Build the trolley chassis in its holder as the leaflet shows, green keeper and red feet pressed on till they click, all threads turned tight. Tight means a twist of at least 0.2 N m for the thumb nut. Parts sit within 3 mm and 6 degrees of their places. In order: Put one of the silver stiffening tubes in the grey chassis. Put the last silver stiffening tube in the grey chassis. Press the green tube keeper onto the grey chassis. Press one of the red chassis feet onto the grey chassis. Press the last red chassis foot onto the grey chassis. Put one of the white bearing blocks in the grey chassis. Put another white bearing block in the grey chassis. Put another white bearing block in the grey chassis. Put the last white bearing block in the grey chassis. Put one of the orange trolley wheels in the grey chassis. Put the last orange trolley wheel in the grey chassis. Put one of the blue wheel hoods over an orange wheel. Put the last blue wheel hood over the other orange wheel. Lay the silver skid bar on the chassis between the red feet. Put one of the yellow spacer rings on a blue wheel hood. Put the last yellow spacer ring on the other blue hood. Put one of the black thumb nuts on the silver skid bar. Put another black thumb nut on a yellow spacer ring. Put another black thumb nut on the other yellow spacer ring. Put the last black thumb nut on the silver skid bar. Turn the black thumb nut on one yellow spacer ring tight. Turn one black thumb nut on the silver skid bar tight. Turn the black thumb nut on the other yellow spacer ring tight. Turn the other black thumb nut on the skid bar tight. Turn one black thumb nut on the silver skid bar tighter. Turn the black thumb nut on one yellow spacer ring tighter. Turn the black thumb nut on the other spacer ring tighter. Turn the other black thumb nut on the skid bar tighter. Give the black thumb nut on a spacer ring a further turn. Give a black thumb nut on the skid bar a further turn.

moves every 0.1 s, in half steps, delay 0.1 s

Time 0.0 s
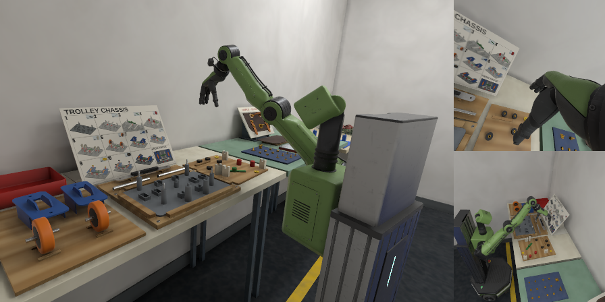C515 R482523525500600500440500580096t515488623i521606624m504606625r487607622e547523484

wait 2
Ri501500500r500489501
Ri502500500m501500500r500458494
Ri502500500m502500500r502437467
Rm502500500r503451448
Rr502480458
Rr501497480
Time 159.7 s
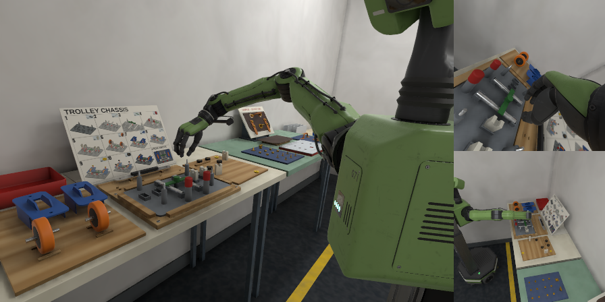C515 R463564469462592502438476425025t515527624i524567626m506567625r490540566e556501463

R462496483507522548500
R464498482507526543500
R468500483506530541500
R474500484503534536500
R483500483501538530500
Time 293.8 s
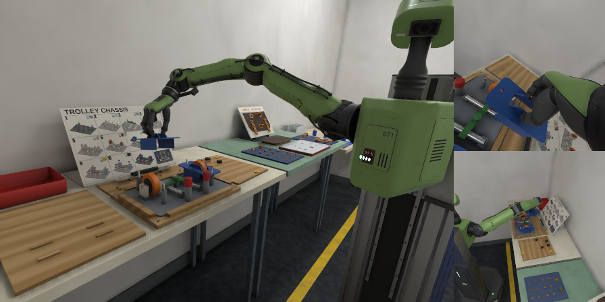C515 R441548461494600494439492421030t516523624i524568625m506568625r490543556e526485487

R510520401510498508500
R512526404512498511500
R513534413512500511500
R513548440511504509500
R507560468509506506500
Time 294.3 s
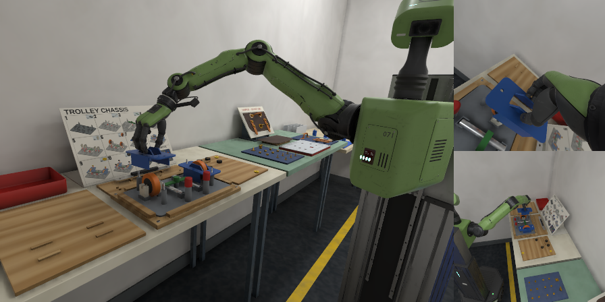C515 R443556436487599505440496420030t516523624i524569625m506568625r490543556e524478474

R505554489506506501500
R502540499503506501500
R503522501
hold
hold
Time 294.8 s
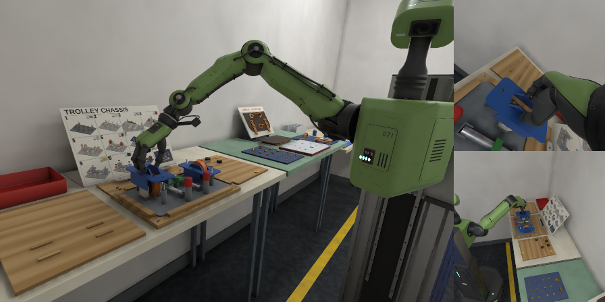C515 R444567434485598510436498423030t516523624i524568625m506568625r490543556e521480471

hold
Rt502529491m500484493
hold
hold
hold
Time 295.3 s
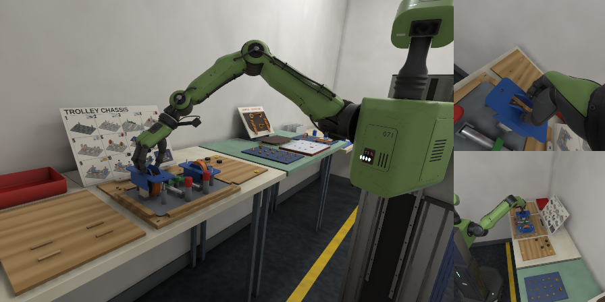C515 R444567434485598510436498423030t516523625i524568625m507568625r490543556e521480471

hold
hold
hold
R498500501
hold
hold
R500498500
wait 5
R501506502502500499500
R502514503
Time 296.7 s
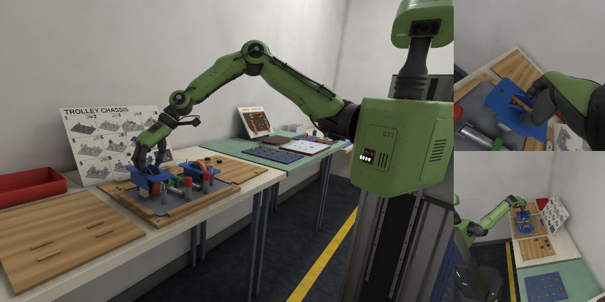C515 R444567434486598510436498423030t516523625i524568625m507568625r490543556e521480471

R502516503
R502514503502502499500
R502518503
R503520501502500496500
R504524502t505529491
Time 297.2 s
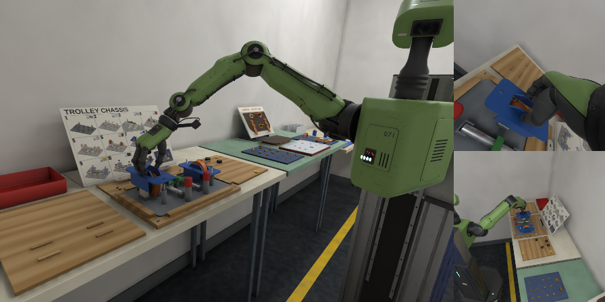C515 R443569435485598511436499423030t514523624i524568625m507568625r490543556e520481470

R504526502
R505526504502500499500t504529490m499486495
hold
R506526505
hold
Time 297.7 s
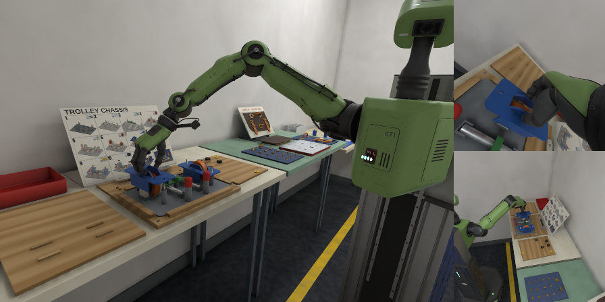C515 R443569435485598513436500424030t512523624i524567625m507568625r490543556e520481468

hold
hold
hold
hold
hold
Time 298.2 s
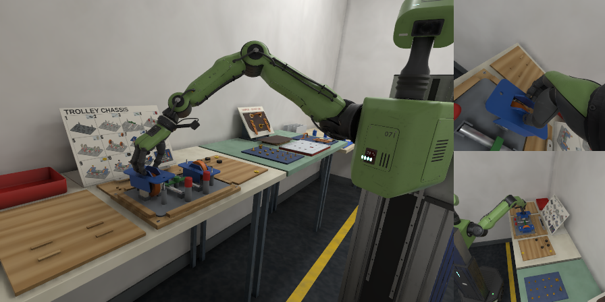C515 R443569434485598513436500424029t510523623i524567625m507569625r490543556e520481468

hold
hold
R509514506498500497500
R509504506495498496500
R507496507494500499500
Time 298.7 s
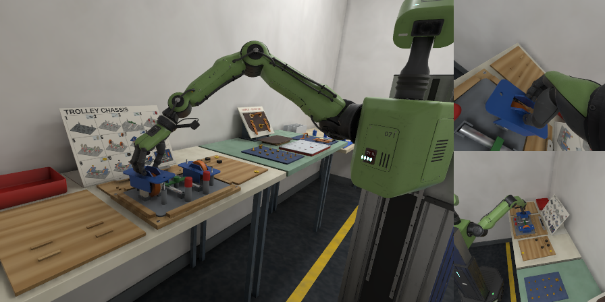C515 R443569435487598512436500423030t511524623i524568625m507569625r490543556e520481469

R507488507493500500500
R507488503
Rt503529491
hold
hold
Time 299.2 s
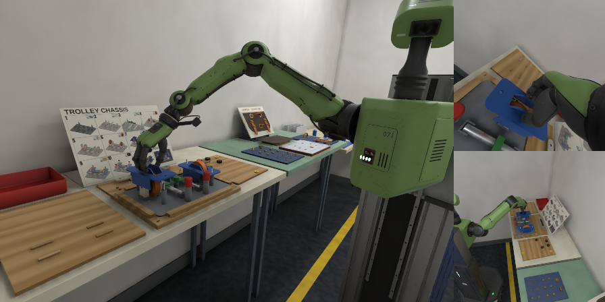C515 R444567435487599509436498423030t513523624i524568625m507569625r490543556e521480472

hold
R501498502
Rt502529491
hold
hold
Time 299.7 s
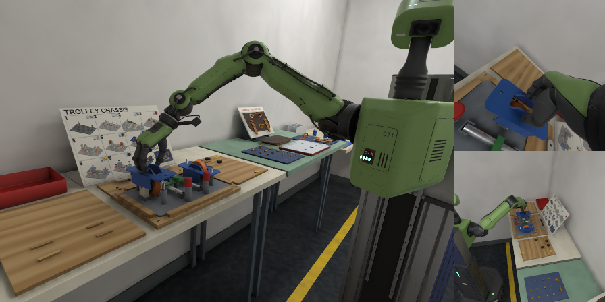C515 R444567435487599508436498423030t512523623i524568625m507569625r490543556e522480472

hold
hold
hold
R502504499499504503500
R502508499498506504500
R503510501496508505500
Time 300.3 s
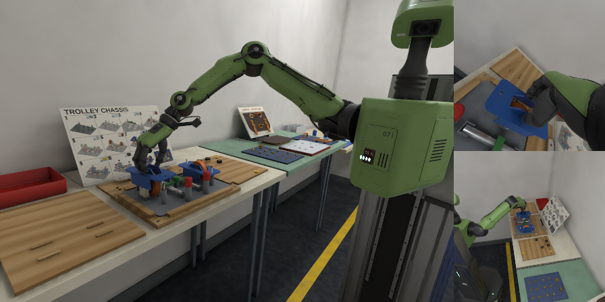C515 R444568435485599508434496425030t511523623i524568625m507569625r490543556e522481473

R503510501496510505500
R503508501496508505500
R502508499498508504500t502529491m499486495
R502508499
R502508499
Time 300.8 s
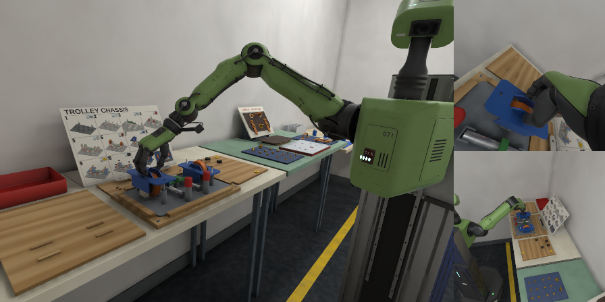C515 R444571435482598506429491430030t510524623i524567625m507570625r490543556e522481474

R500508500
R499508498502500499500
R500508500502500499500
R500508500
hold
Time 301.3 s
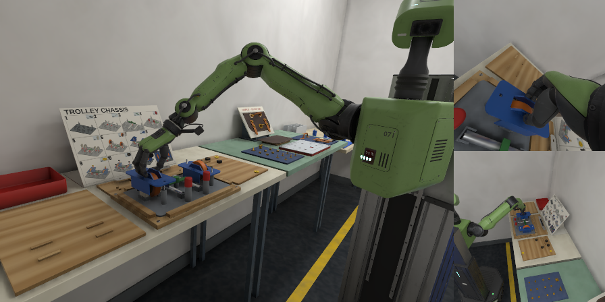C515 R444571435482598507429492430029t509524623i524567625m507570625r490543556e521482473

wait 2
R501498502497500499500
R502488503496498501500
R502480503496498501500
R503476501496500501500
hold
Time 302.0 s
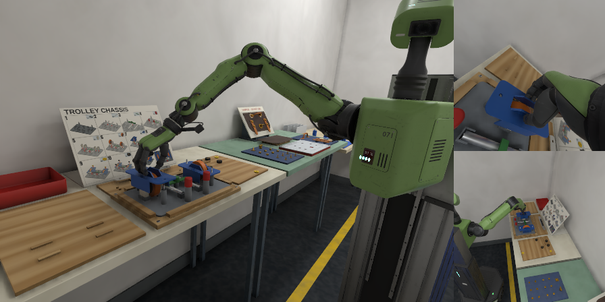C515 R444569435482598504430490430029t509524623i524567625m507570625r490543556e523481476

R500496500t506528492m499485495
R498500501500500500500
hold
hold
R502498499
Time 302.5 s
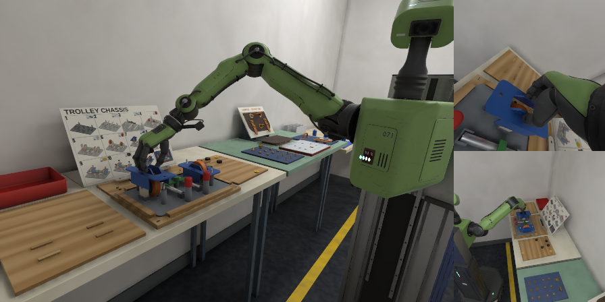C515 R444567435482598503429489430030t510524624i524567625m507570625r490543556e523481476

hold
hold
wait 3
R500480500498498501500
R501462502496494501500
R501460502496494501500
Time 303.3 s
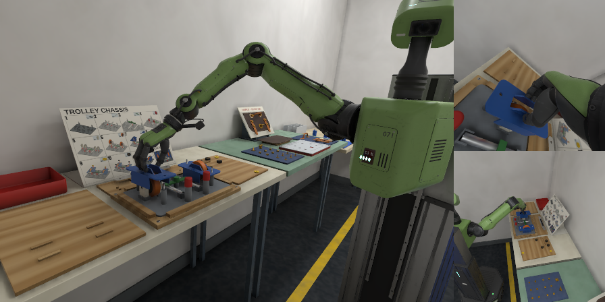C515 R444563435481598501431488429030t510524624i524567625m507570625r490543556e525479478

R501468502497494499500
R502482499
hold
hold
R500500500
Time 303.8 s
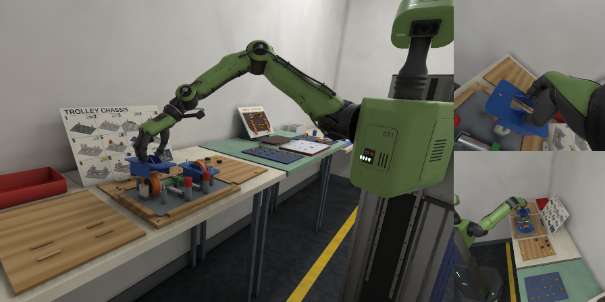C515 R444559435481598499433487427030t510524624i524567625m507570625r490543556e526478479

R500498500
R500490500e501490502
R500476500e501476502
R502468499e501468502
R502472499e501472502
hold
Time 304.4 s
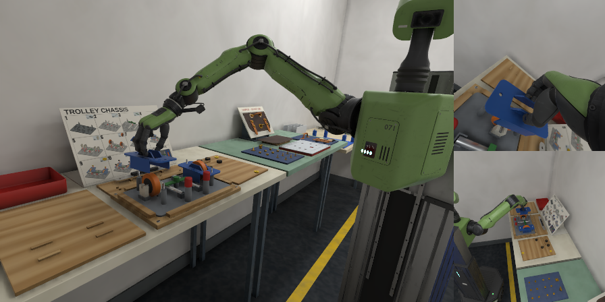C515 R444553435481598499433487427030t510524624i524567625m507570625r490543556e526472479

R500498500
hold
Rt504529491
hold
R502502499
R501520497501506502500
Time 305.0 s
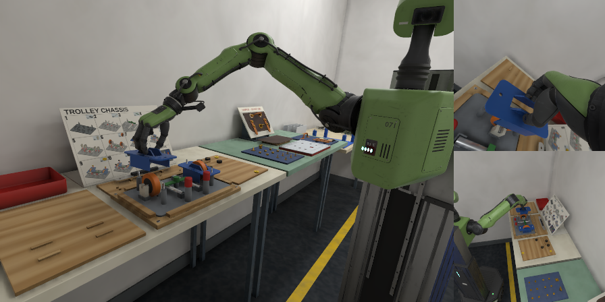C515 R444553435481598499433487427030t510524624i524567625m507570625r490543556e526472479

R499540496501512502500
R499546496504512502500
R499542496506508501500
R501538497507506500500
R500532500
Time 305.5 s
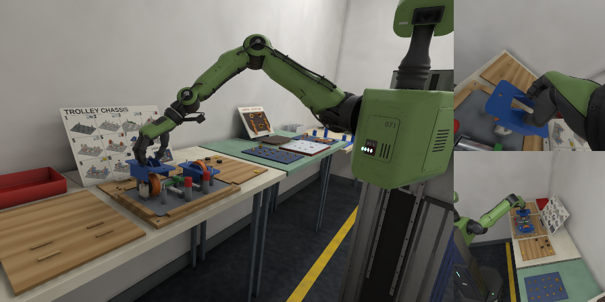C515 R444564435480598505427489433030t510524624i524567625m507570625r490543556e522475475

R500518500503502501500
hold
R502500499500500500500
hold
hold
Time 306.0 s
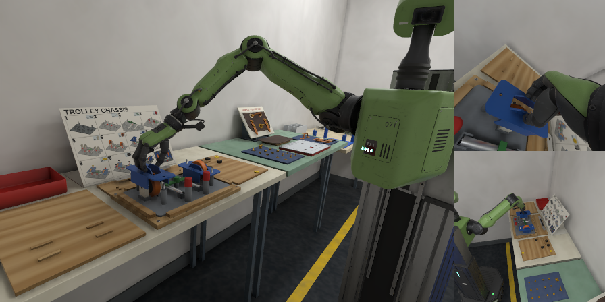C515 R444567435481598506426489433030t510524624i524567625m507570625r490543556e521476474

hold
hold
R500498500
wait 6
R500506500502500499500
R500514500503502498500
R501518502
R501514502502502499500
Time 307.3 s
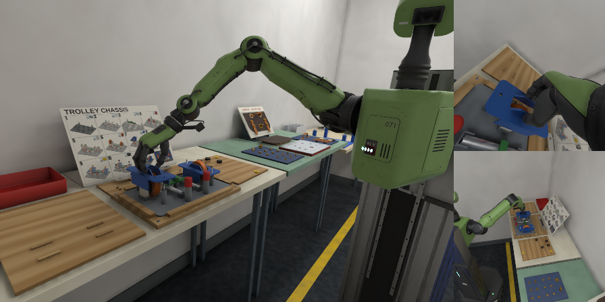C515 R444569435482598507426491433030t510524624i524567625m507570625r490543556e520477473

R503512501
R502510499502500499500
R501508497503500498500
R499508498
hold
